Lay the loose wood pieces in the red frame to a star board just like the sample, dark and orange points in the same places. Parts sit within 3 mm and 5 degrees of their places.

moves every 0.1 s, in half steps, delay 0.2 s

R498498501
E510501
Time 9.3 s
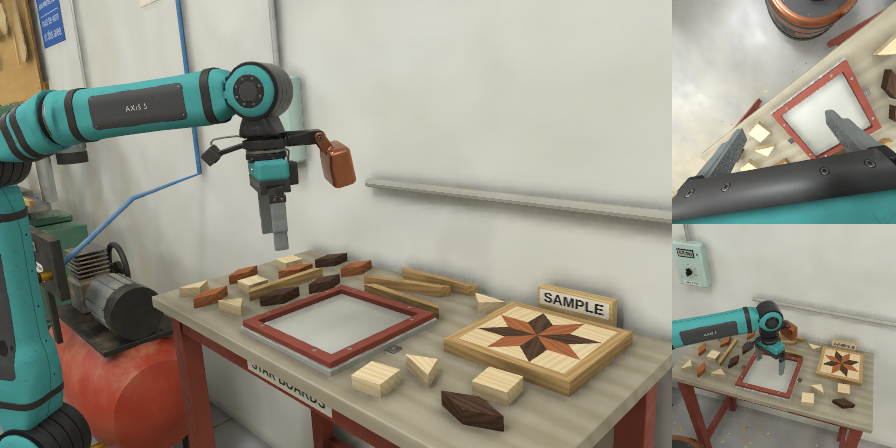C513 R472555463500600500471500596110

E534504
E569508
E601512
E622514
E624514
E608512
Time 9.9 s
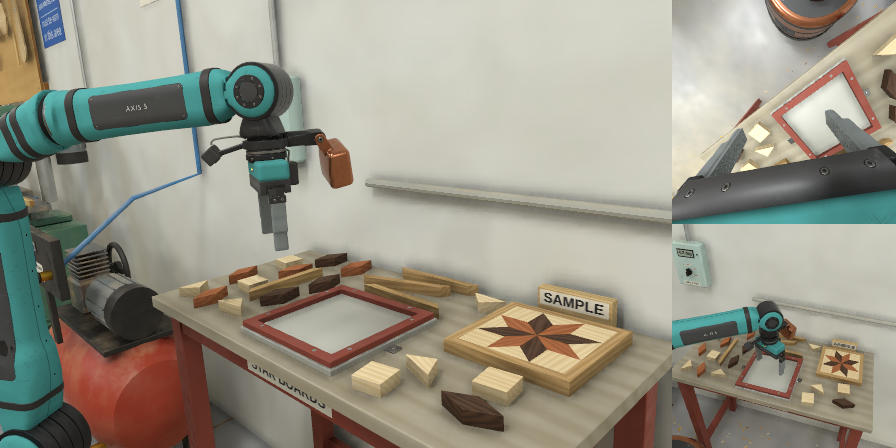C513 R472555463500600500471500596110

E575509
hold
hold
hold
hold
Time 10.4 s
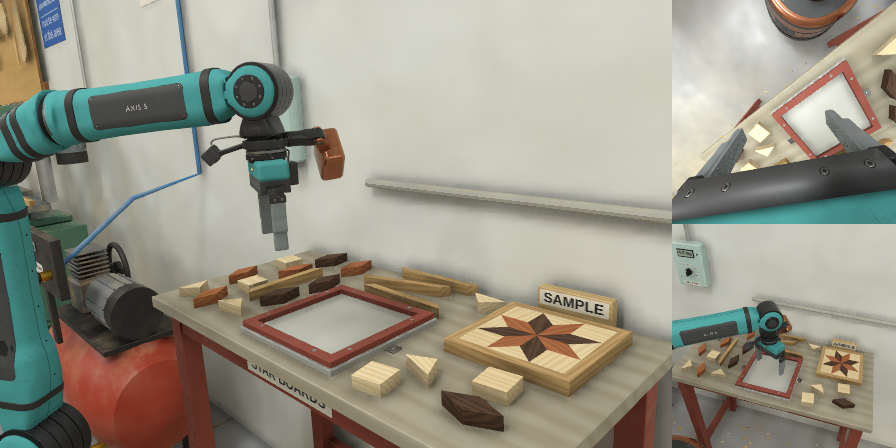C513 R472555463500600500471500596110

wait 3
E492498
E473494
E444488
E412482
E382476
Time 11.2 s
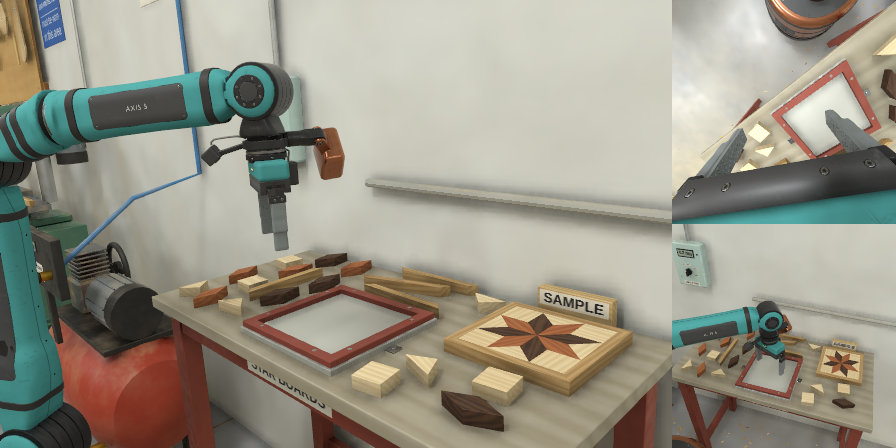C513 R472555463500600500471500596110

E357471
E338467
E327464
E323463
E328464
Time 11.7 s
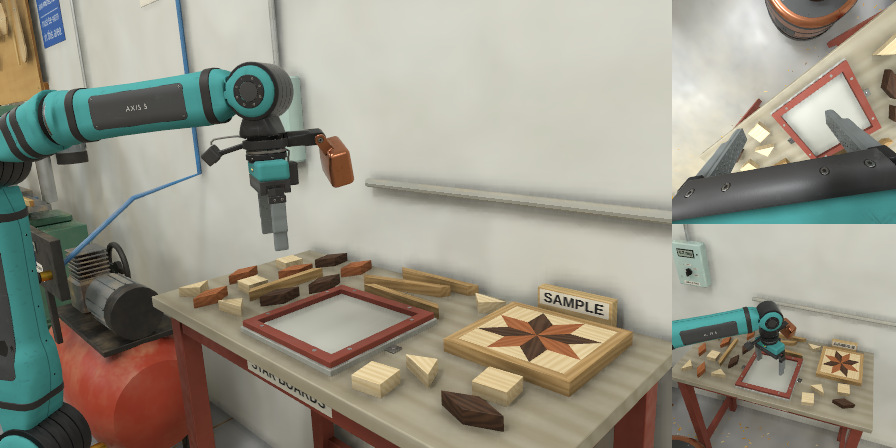C513 R472555463500600500471500596110

E340467
E360471
E387477
E419483
E452490
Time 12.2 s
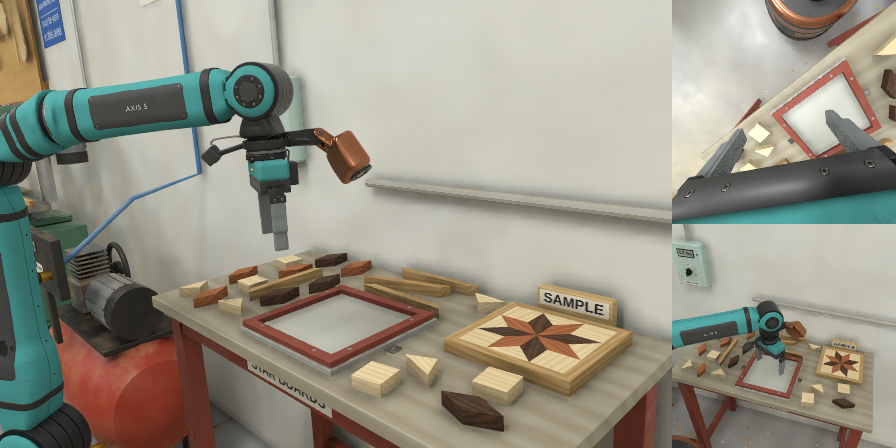C513 R472555463500600500471500596110

hold
hold
hold
hold
hold
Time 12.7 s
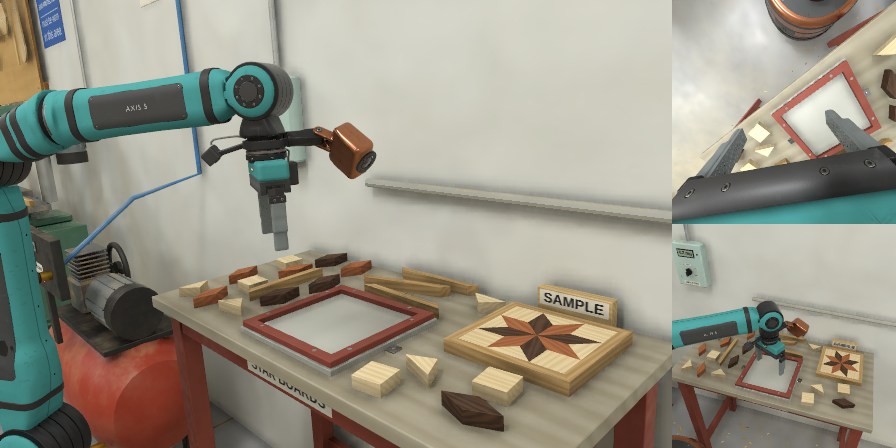C513 R472555463500600500471500596110

hold
E503502
E520513
E550533
E586557
E617577
E635589
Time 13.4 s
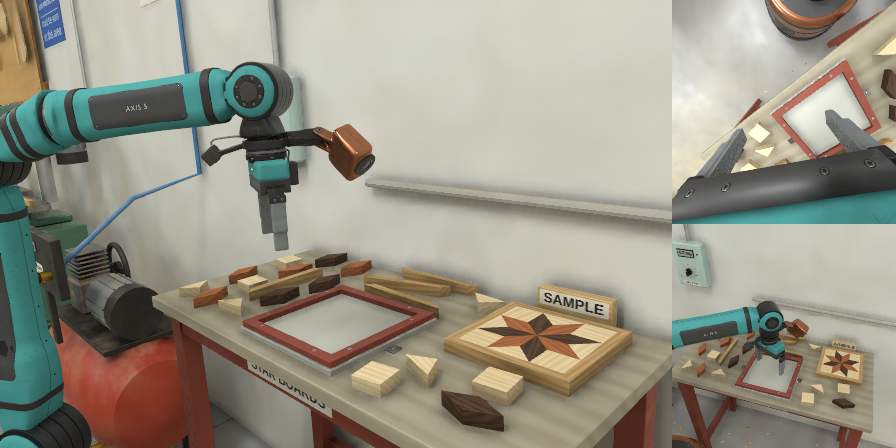C513 R472555463500600500471500596110

E636590
E621580
E591560
hold
hold
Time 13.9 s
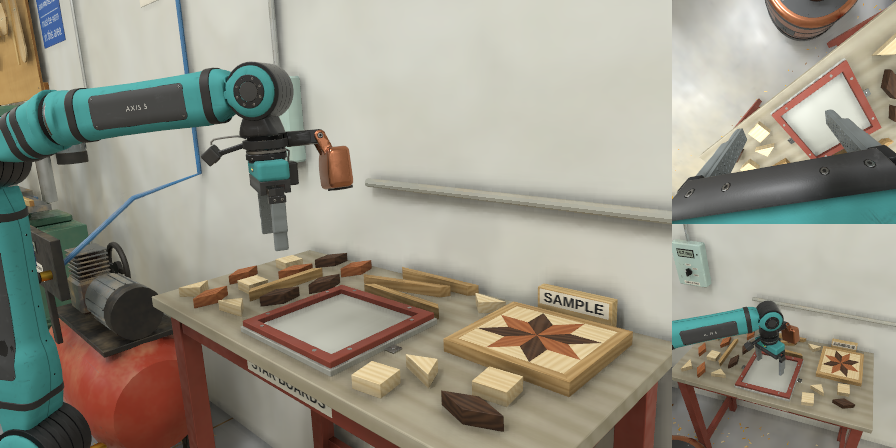C513 R472555463500600500471500596110

hold
hold
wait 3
R494502507
R487512517
R473534542500496500500
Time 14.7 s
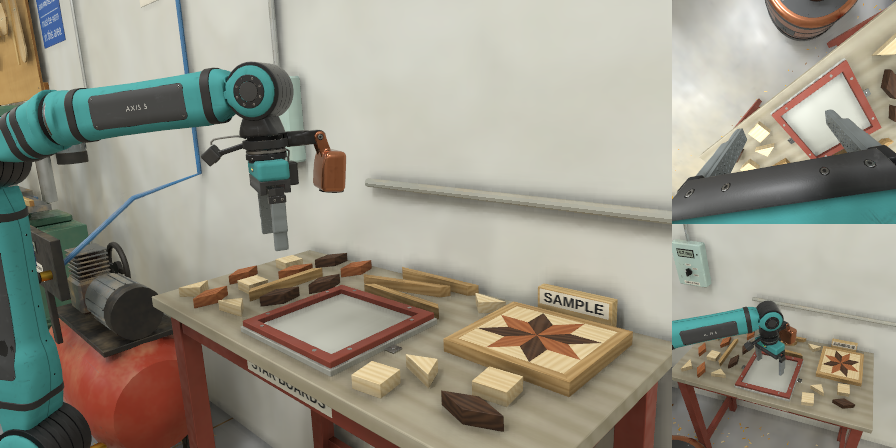C513 R472555463500600500471500596110

R459556567500494500460
R445576592500492500460
R435584605501492498460
R431588612501492498473
R429588613501492498500
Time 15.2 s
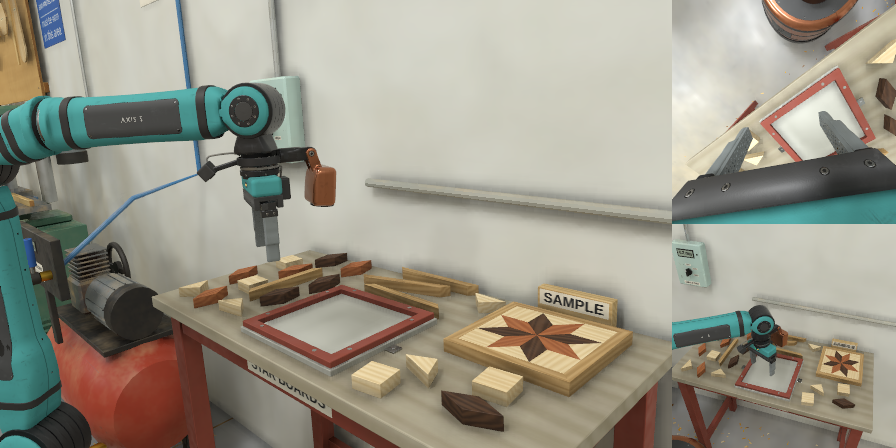C513 R466564472499600500468500595082

R430588613500492500500
R430586615502492501500
R430586614502492501500
R430580614503492499500
R431564614503492499500
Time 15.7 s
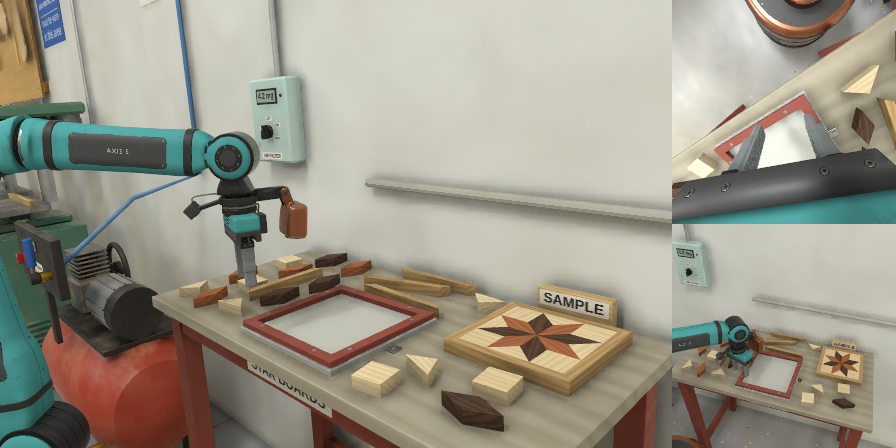C513 R452584497500600499463501593055

R431542614503492499500
R430520613502492501500
R430506613502492501500
R431500613502492501500
R432498611502492501500
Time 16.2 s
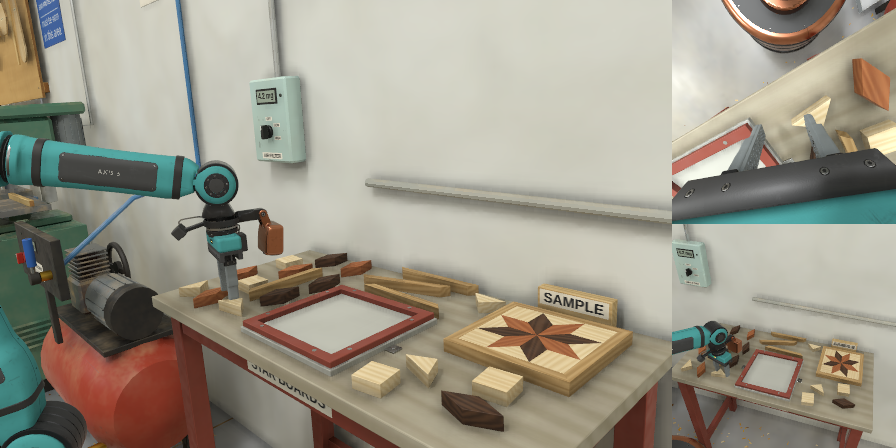C513 R437597521500600499457501590055

R438500605502492501500
R445500593503494499500
R460502567503496499500
R473500540
R489500516502498501500
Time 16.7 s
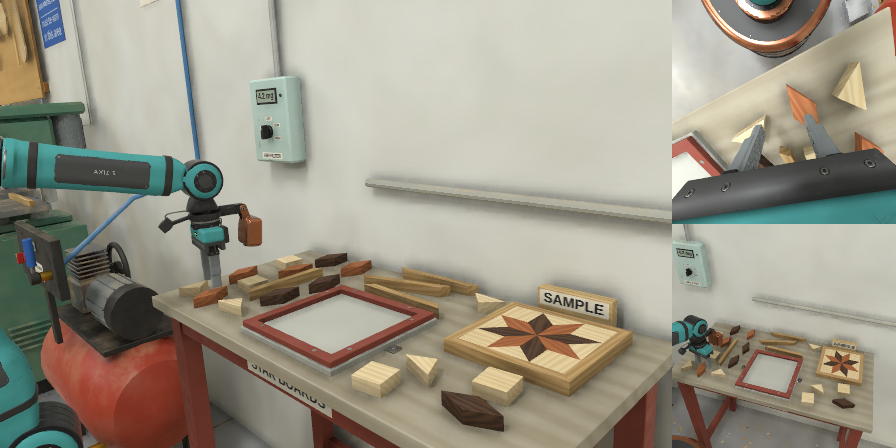C513 R423598545500600499452501588055

R496498507
hold
hold
hold
hold
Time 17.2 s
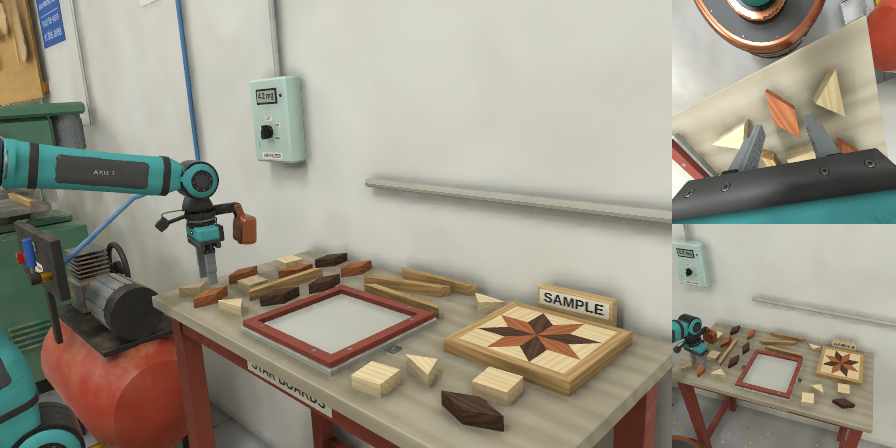C513 R420598550500600500450500587055

hold
R497496498
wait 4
R498512499
R498528499500502500500
R498542499
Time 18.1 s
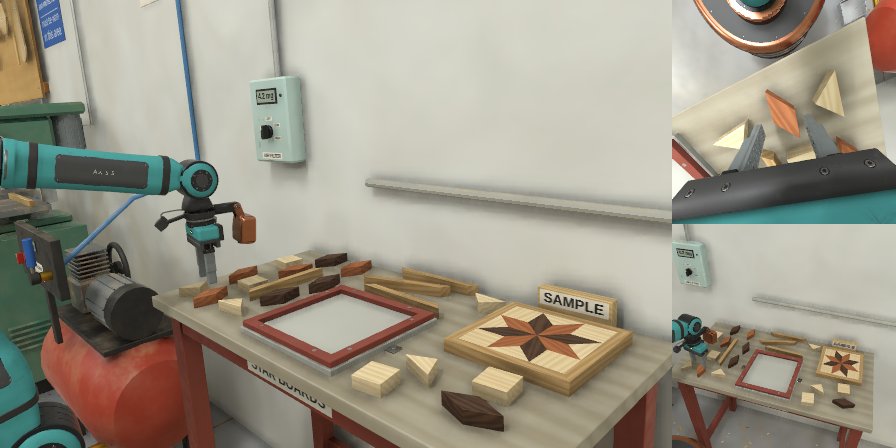C513 R420598550500600500450500587055

R500544500
R498536499
R498526499
hold
hold
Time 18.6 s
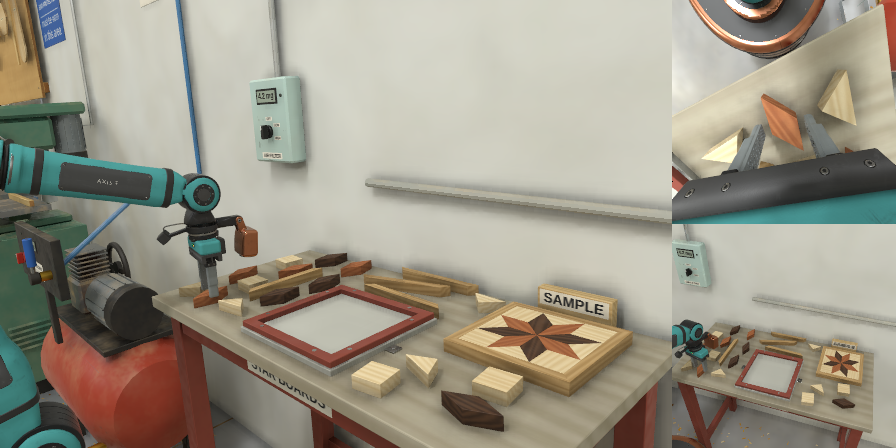C513 R420606550500600500451500587055

hold
R498498499500500500460
R498500499500500500460
R498500499500500500460
hold
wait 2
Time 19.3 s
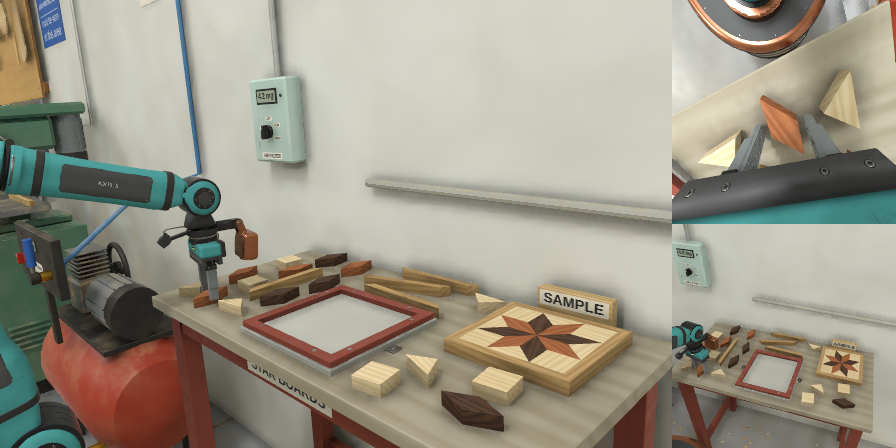C513 R420608550500600500451500587055

R498498499500500500460
R498498499500500500490
R498498499500500500490
R497498501500500500490
hold
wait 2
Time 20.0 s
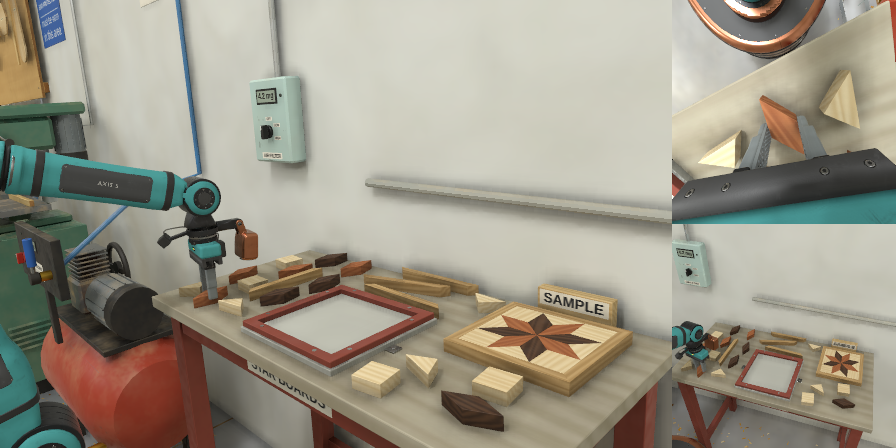C513 R420608550500600500451500587037

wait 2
R498490499
R501480498
R501456498
R507436495500498500500
R524424486500490500500
R548428472500480500500
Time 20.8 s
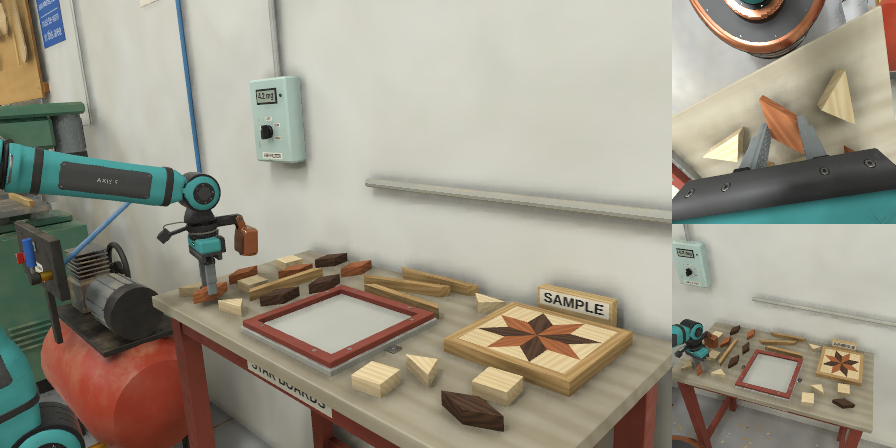C513 R420603550500600500451500587037

R579450456500466500500
R602472446500458500500
R615490437500452500500
R620496435498450499500
R621498432499450499500
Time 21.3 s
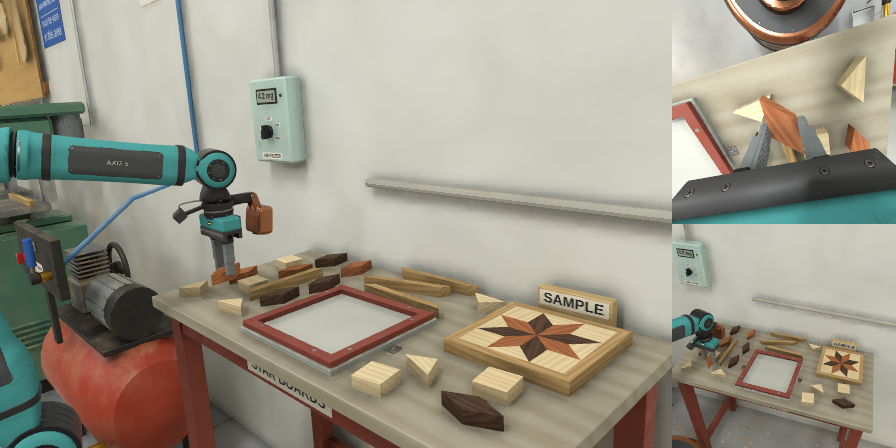C513 R434592542499600501434499575037

R620498433499450499500
R621500433499450498500
R621500433499450498500
R621502434499448498500
R620504435499450498500
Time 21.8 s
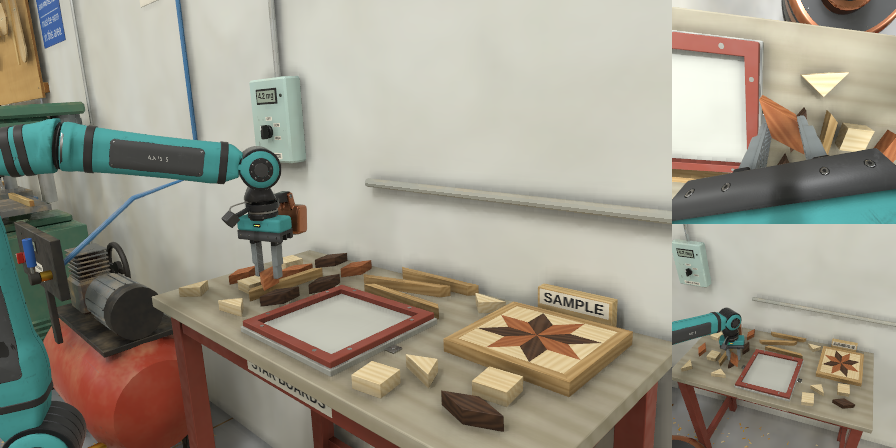C513 R461592528499600501411499546037

R613512438499452498500
R600518444499458498500
R573520460500470498500
R543514476498482498500
R517506490498492498500
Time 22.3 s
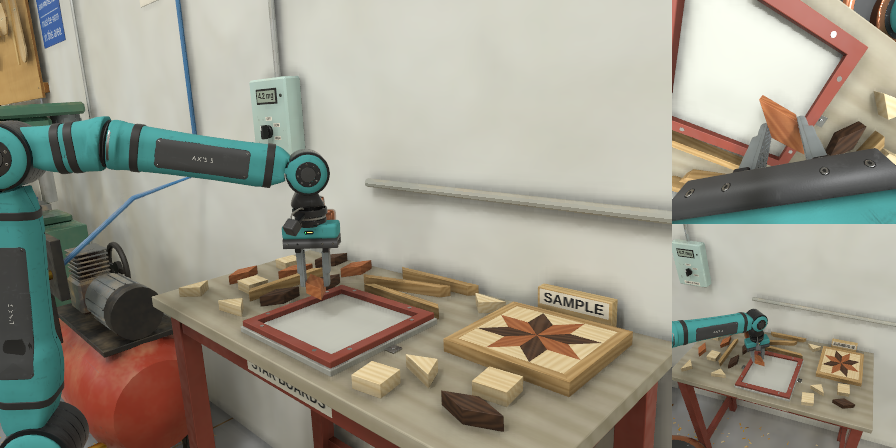C513 R486594515500600501401500512037

hold
R500500500
hold
R498498500
hold
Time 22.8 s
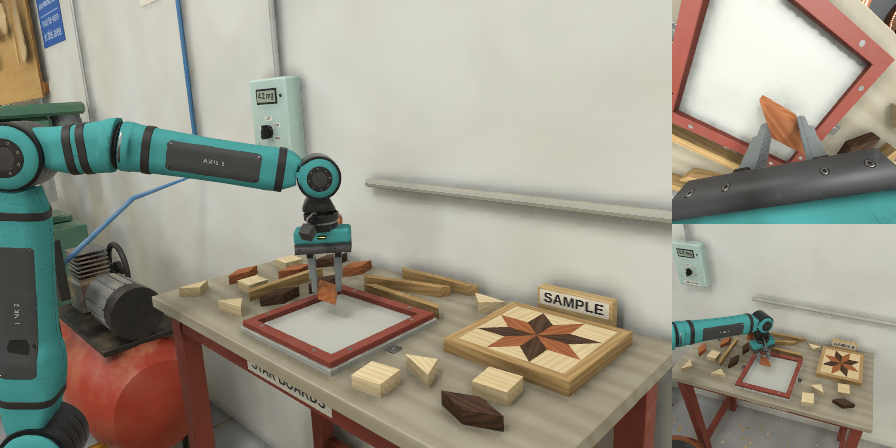C513 R490596513500600500400500506037

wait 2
R498512500
R498526500
R498538500
R498536500
R498526500
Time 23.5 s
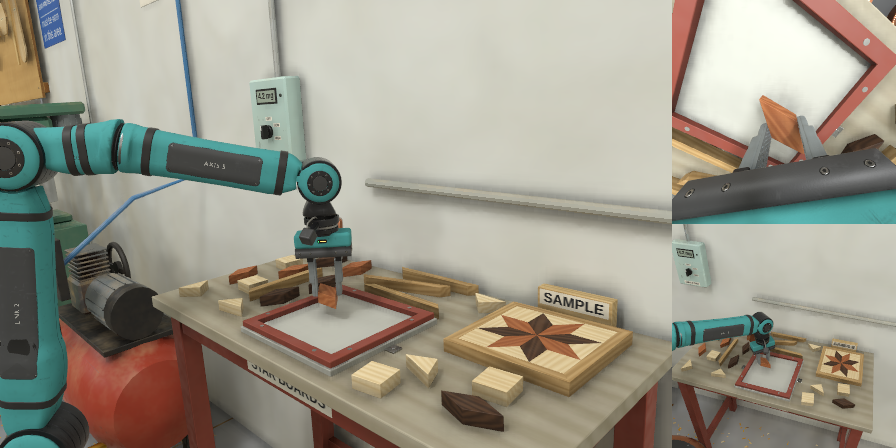C513 R490599513500600500400500506037

R498518500
hold
R498504500
hold
hold
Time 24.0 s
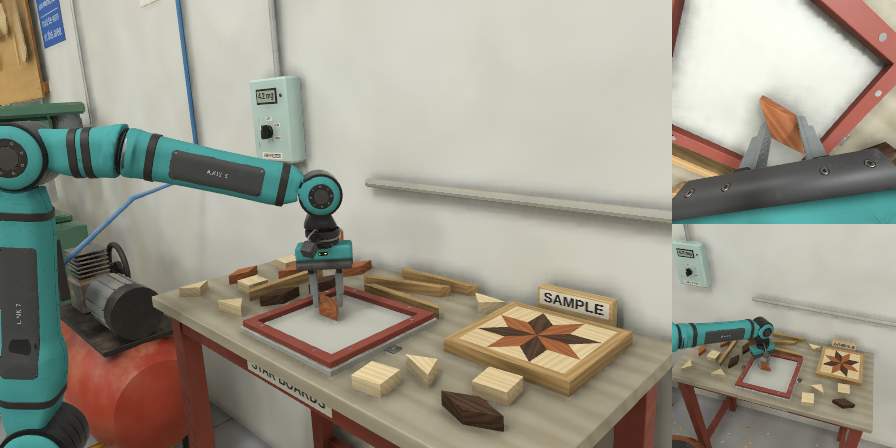C513 R490604513500600500400500506037

R498498502500500500511
hold
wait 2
R498494500
R498486500
R490470507500504500500
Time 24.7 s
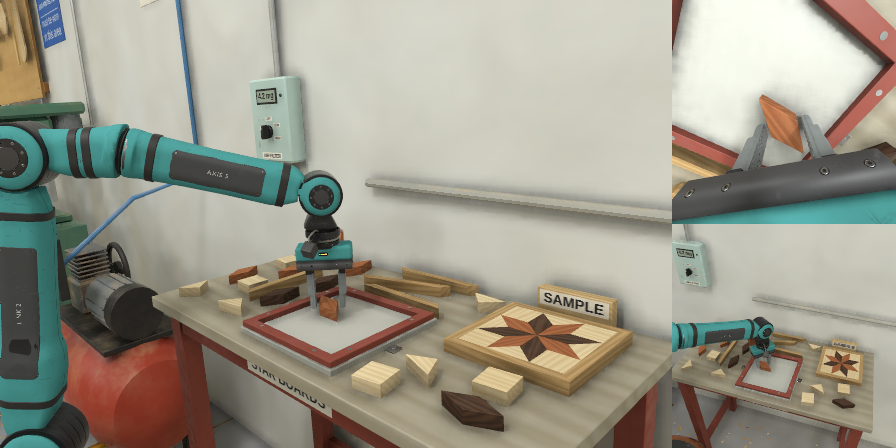C513 R490604513500600500400500506048

R477452519500510500500
R455448543500522500500
R431458568500536500500
R413476587500546500507
R403490596500552500500
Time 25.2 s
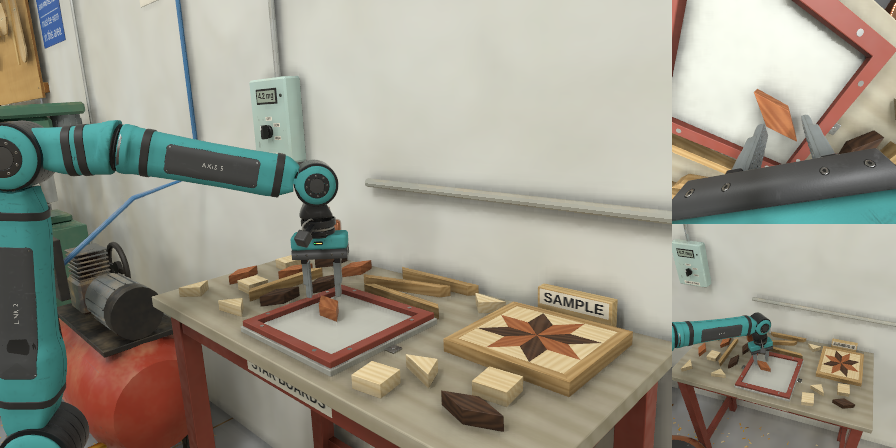C513 R487598516500600500401500511048

R402500595502552500500
R406510591502550499500
R423514575503540501500
R447514550501528502500
R472510527501514502500
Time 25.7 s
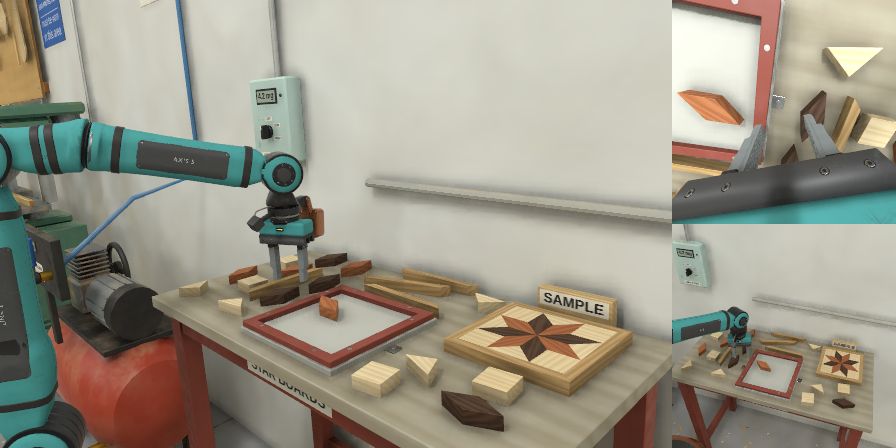C513 R467596535500600500411501546055

hold
R495500503
hold
hold
R497512500500502500500
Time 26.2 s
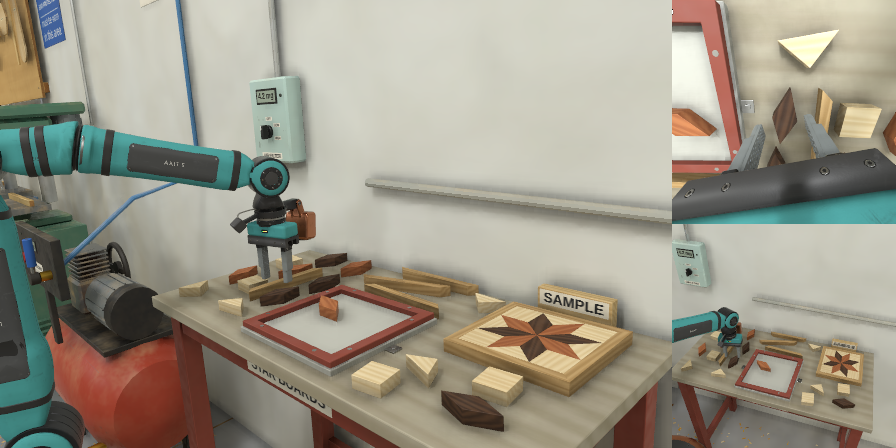C513 R460598542500600500418500557055

R497526500
R497542500
R499544498502502499500
R499536498
R499526498
hold
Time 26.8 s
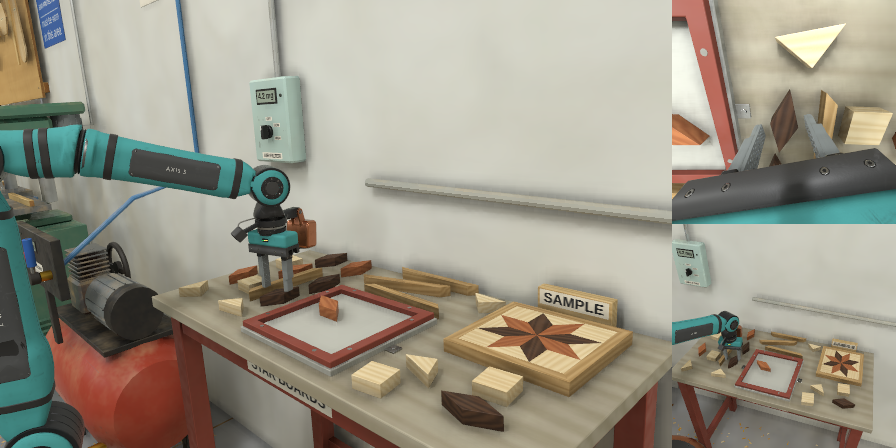C513 R460604542500600500419500558055

hold
hold
R497498500500500500460
R497498500500500500460
R497498500500500500460
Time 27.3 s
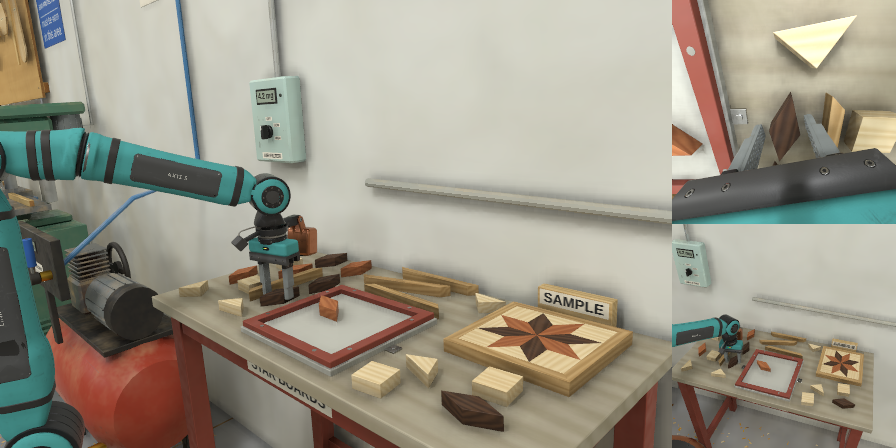C513 R460608542500600500419500558055

R499498498500500500490
R500498500500500500490
R500498500500500500490
hold
hold
hold
